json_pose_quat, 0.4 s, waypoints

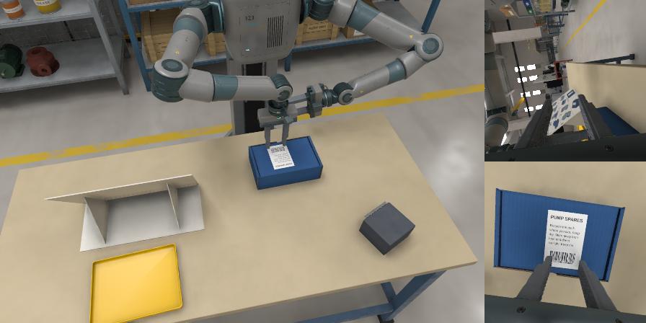R 478 -35 106, 1 0 -100, -1 -100 0, 50. L 351 10 147, 0 -99 -13, 0 13 -99, 50. Base. Camera 1302 -292 1068, -62 9 -78, 20 98 -4
{"right": {"position": [0.478, -0.035, 0.106], "rotation": [0.000, 1.000, -0.003, 0.003], "gripper": 0.050}, "left": {"position": [0.351, 0.010, 0.147], "rotation": [0.001, 0.000, 0.750, -0.661], "gripper": 0.050}, "base": [0.000, 0.000, 0.000]}

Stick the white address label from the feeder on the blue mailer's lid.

{"right": {"position": [0.468, -0.090, 0.168], "rotation": [-0.031, 1.000, -0.003, 0.001]}, "left": {"position": [0.351, 0.010, 0.163]}}
